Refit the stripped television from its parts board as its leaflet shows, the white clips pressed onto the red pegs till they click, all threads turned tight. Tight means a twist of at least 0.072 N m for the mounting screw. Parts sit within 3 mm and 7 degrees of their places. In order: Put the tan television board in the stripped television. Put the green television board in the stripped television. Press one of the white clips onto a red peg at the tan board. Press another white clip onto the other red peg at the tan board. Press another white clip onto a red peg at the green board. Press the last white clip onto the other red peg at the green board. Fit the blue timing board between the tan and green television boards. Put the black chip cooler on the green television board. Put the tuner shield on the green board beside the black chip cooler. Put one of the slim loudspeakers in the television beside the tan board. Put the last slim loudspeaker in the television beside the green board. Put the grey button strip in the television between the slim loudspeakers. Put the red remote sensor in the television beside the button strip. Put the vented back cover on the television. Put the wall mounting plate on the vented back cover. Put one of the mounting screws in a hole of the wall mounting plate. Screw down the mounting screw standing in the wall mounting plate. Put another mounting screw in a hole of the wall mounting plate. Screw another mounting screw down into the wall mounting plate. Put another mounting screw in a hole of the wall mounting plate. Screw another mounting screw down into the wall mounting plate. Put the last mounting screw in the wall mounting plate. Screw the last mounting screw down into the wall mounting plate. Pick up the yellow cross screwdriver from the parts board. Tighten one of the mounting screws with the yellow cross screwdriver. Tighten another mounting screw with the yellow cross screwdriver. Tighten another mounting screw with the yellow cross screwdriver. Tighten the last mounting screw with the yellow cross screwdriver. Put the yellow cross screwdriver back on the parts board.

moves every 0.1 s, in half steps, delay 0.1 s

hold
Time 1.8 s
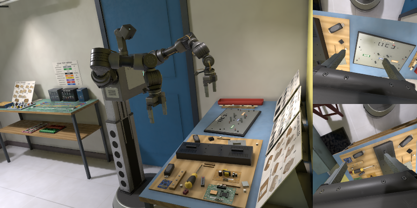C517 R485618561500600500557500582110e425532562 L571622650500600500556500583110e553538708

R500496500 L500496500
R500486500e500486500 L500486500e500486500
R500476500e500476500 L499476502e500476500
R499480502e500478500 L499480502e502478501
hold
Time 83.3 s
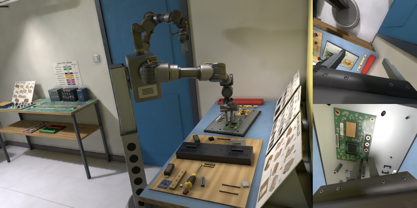C517 R599678658500600500402500521020e575579611 L547561758500600500528500596110e489491786

hold
hold
hold
R498464499
R496430494500502500500
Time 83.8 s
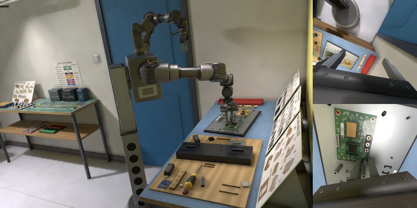C517 R600678658500600500402500521020e575579610 L547561758500600500528500596110e489491786

R481418468500510500500
R460434435499522502503e500454418
R444462407500530500500
R436488395500534500500
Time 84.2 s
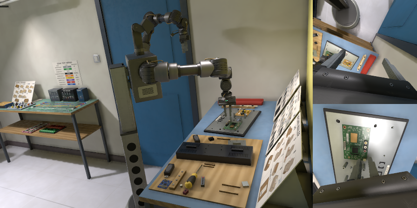C517 R596664651500600500404500529020e575570600 L547561758500600500528500596110e489491786

R431500386501536503500
R433500387499536502500
R435500388499538502500e460490390
R435500388499538502500e454476394
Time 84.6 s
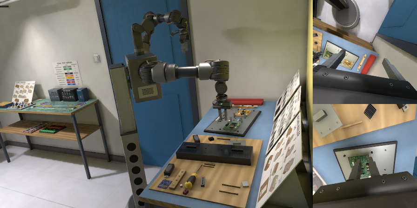C517 R582662629501600500414501551023e570570575 L547561758500600500528500596110e489491786

R438500385499536502503e442484391
R443502383500536500500e432494389
R452500378500538500500
R457502375499538502500
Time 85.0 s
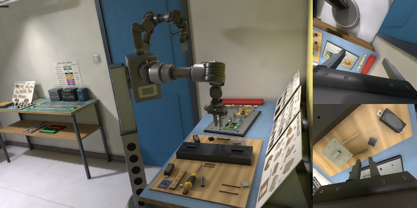C517 R569662606501600500431501572026e558567552 L547561758500600500528500596110e489491786

R462500375499536502500
R461500377500536500500
R454498378500536500500
R447500384500536500503
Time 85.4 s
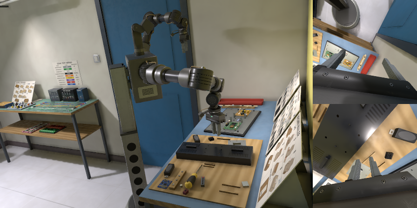C517 R561662580500600500453500588026e536568531 L547561758500600500528500596110e489491785

R437500387500538500500
R431500391499538502504
R425500394497536501500
R422500397498536499500
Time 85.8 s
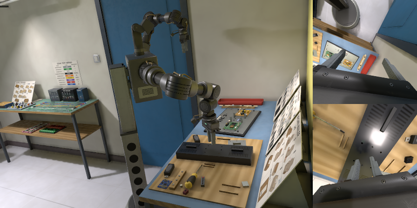C517 R548662556500600501478499597030e509569517 L547561758500600500528500596110e489491785

R418500400500536500500
R418500402500536500500
R416500401500536500503e383480498
R416500401497536501500e393476507
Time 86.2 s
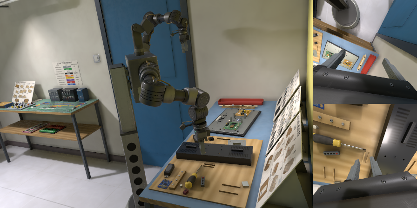C517 R531662536500600501503499600030e481570513 L547561758500600500528500596110e489491785

R415498403497536501500e403480513
R414500405500538500500e406492517
R416506406500536500500e419496516
R422518413498532499500
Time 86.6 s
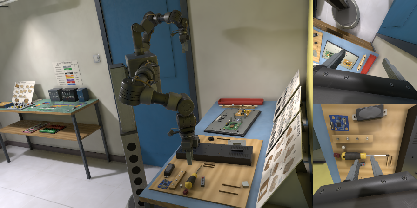C517 R513662516500600500529500596033e459566515 L547561758500600500528500596110e489491786

R444542437498524499500
R468562463500514500500
R489558485499506502500
R497540497
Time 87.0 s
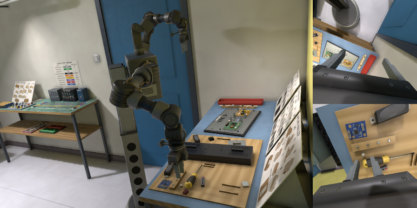C517 R501670502500600500546499589033e452568517 L547561758500600500528500596110e489491786

R501520503
R499506502
R500500500
hold
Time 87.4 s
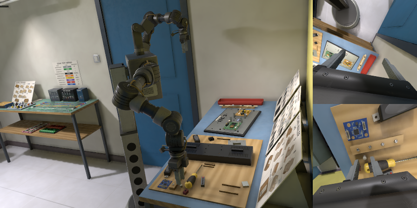C517 R501676502499600500547500589033e454570517 L547561758500600500528500596110e489491786

hold
hold
hold
hold
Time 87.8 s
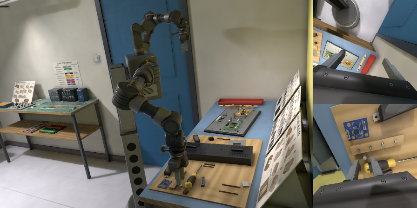C517 R501676501500600500547500589033e454570517 L547561758500600500528500596110e489491786

hold
hold
R500516500500500500489
R500530500500500500487e504520500
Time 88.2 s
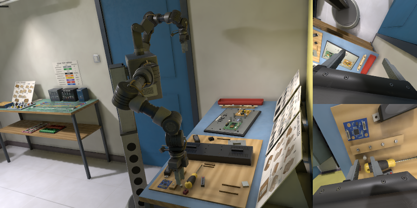C517 R501676501500600500547500589033e454570517 L547561758500600500528500596110e489491786

R500534500
R500526500
R500514500
R500504500
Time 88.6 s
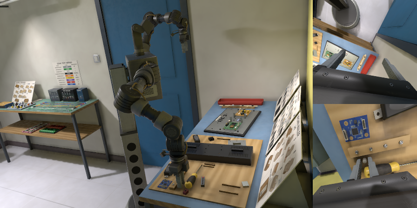C517 R501682501500600500547500589020e456573516 L547561758500600500528500596110e489491785

hold
R500500500501500498480
hold
R500500500500500500500
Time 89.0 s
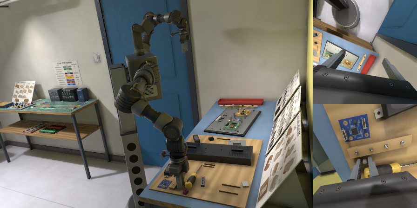C517 R501682501500600500546500589016e456574516 L547561758500600500528500596110e489491785

R500500500
hold
hold
R499458502
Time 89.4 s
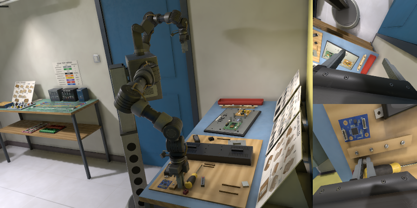C517 R501683501500600500546500589011e456574516 L547561758500600500528500596110e489491785

R502416505
R518400525500492500500
R542414550500482500500
R567446578500474500500e536488491
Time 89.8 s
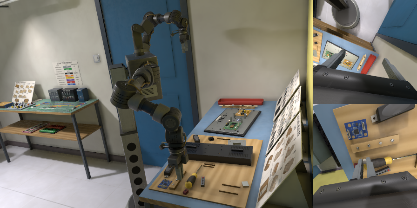C517 R502669503501600500545500589011e452567517 L547561758500600500528500596110e489491785

R582482593501470503500e568506483
R590498601502466501500e591512480
R590502601502464501500e605508484
R587500602500464500500e615510490
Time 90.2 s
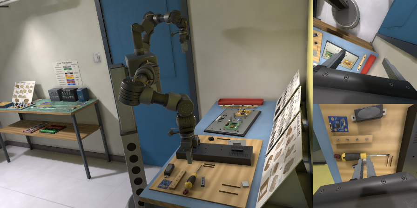C517 R518663521500600500526500597011e464566514 L547561758500600500528500596110e489491786

R586498606500466500500
R586498604500466500500
R589500603502466501500
R585500601502466501500
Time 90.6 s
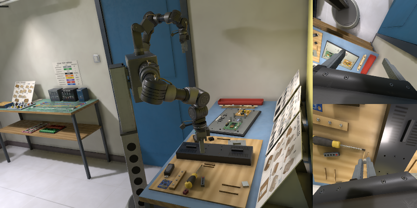C517 R533662539500600499504501600011e490568513 L547561758500600500528500596110e489491786

R584500603501466498500
R582500604501466498500
R582498609500466500500e635504561
R578498607500466500500e628498572
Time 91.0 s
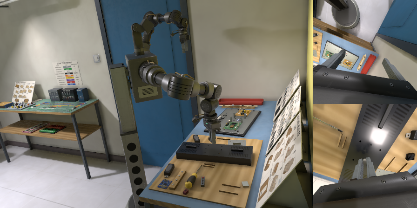C517 R554663563500600500476500597011e518570521 L547561758500600500528500596110e489491786

R578498607500466500500
R578500609500466500500
R578500609500466500500
R574500607500466500500
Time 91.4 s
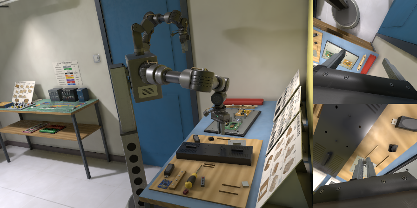C517 R571663585500600500453500588011e544570537 L547561758500600500528500596110e489491786

R576498608501466498500
R576500608501466498500e571496604
R576502608501466498500
R572512602500468500500
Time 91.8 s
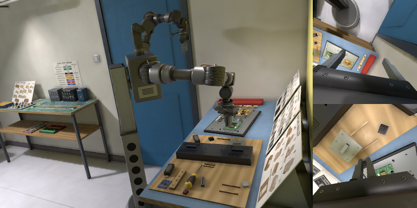C517 R586663607500600500433500574011e561571558 L547561758500600500528500596110e489491786

R562526589500472500500
R540550558501482498500
R521562528501492498500
R507548505501498498500
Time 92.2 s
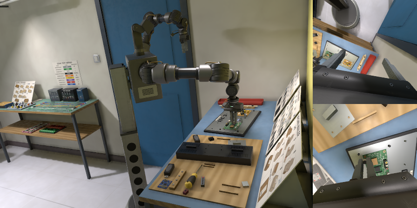C517 R599668626499600500420500560011e571574579 L547561758500600500528500596110e489491785

R501524498
hold
hold
hold
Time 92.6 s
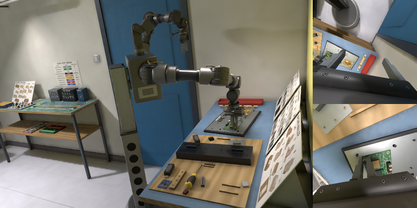C517 R600675626500600500419500559011e571578581 L547561758500600500528500596110e489491785

hold
hold
hold
hold
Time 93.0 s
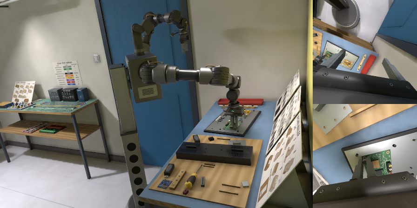C517 R600675627500600500419500559011e571578581 L547561758500600500528500596110e489491785

hold
R500500500
R499504497
R499510497
R499512497
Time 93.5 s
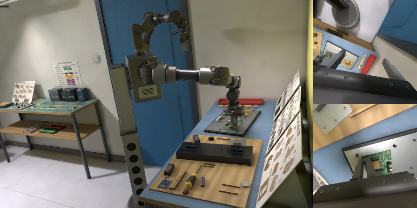C517 R600675626500600500419500559011e571578581 L547561758500600500528500596110e489491785

R498512499
R498512499
R500512500
R500510500
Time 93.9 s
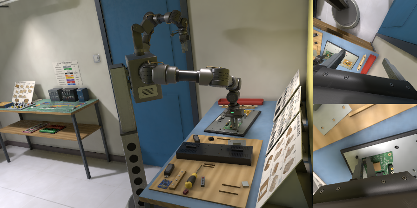C517 R600678626500600500419500559011e571580581 L547561758500600500528500596110e489491785

R500512500
R500518500
R500520500
R500520500
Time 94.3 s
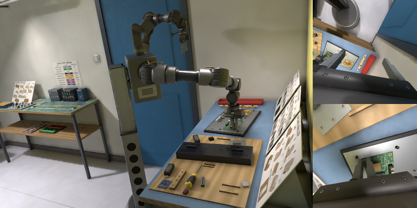C517 R600678626501600500419501559011e571581581 L546561758500600500528500596110e489491785

hold
hold
hold
R499508497e501496503
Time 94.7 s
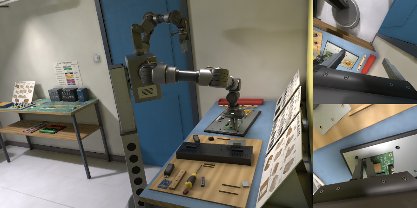C517 R600678626500600500419501559011e571581581 L546561758500600500528500596110e489491785

R499500497502500501510
R498498499500500500509
hold
hold
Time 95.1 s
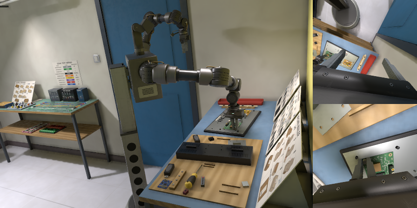C517 R600678626500600500419500559019e571580581 L547561758500600500528500596110e489491786

R500498500
hold
hold
R500482500
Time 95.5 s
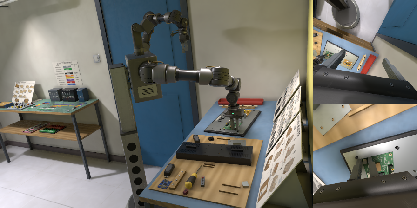C517 R600678626501600500419501559020e571580581 L547561758500600500528500596110e489491786

R497458497500500500503
R484428482502506501500
R464416461500514500506
R440440431500522500500e469456413
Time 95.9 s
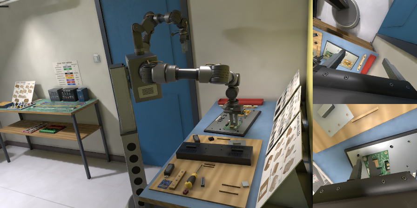C517 R598668624500600500421500561025e570575578 L547561758500600500528500596110e489491786

R419474409499530502504e457466401
R409496396501534503500e444480392
R408500394501534503504
R407502391499536502500
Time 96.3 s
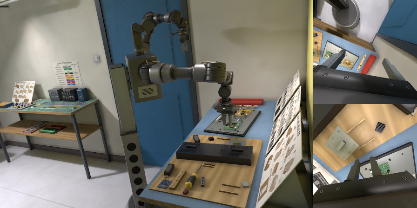C517 R582662606501600500435500576034e562568558 L547561758500600500528500596110e489491786

R413500393500536500504
R419500390500534500500
R424500383499534502504
R431500382499534502500
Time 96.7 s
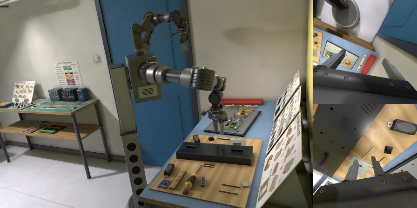C517 R564662583501600500456500590042e542569536 L547561758500600500528500596110e489491785

R434502379499534502504
R431500382500534500500
R422500387500534500504
R413500393500536500500
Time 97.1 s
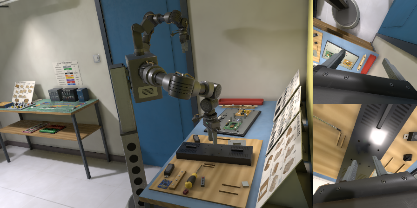C517 R550662559500600500480500598050e516569519 L547561758500600500528500596110e489491785

R407500402500536500504
R401500410500534500500
R393500415499534502504
R386500426497534501500
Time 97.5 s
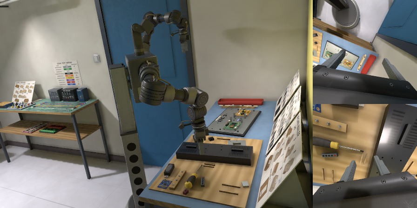C517 R529662539500600501505499600058e484569513 L547561758500600500528500596110e489491785

R381498432498534499504e359486516
R378498435500534500500e358490529
R379500436500534500503e364490538
R383502433500534500500e382486543
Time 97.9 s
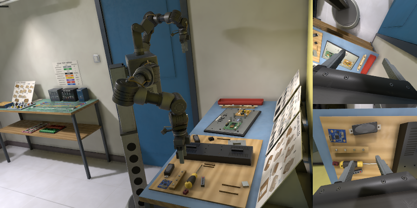C517 R505662525500600500529500596065e455566516 L547561758500600500528500596110e489491786

R390508432499532502500e404494542
R411532443499528502500
R437556458500520500500
R468562478
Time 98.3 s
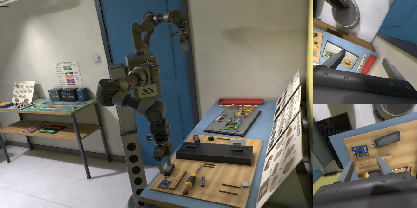C517 R485665513500600500547500588065e434565525 L547561758500600500528500596110e489491786

R489552491497502501503
R498532499497500501500
R499514502
hold
